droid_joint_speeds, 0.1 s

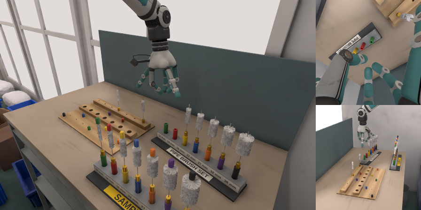R joints -9 44 80 -12 56 11, 690 61 229, 2 -17 -99, 100 9 1, 16, tips 0 -16 144, 111 -36 131, 9 13 144, -10 14 144, -111 -36 131. Torso joints 841. Base. Camera 288 -454 517, 52 71 -47, 81 -58 2

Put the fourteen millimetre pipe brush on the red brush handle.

[-0.37, 0.15, -0.05, -0.10, 0.00, 0.44, 0.84, 0.000, 0.000, 0.000, 0.000, 0.000, 0.000, 0.000, 0.000, 0.000, 0.000, 0.000, 0.000, 0.000, 0.000, 0.000, 0.000, 0.000, 0.000, 0.00]
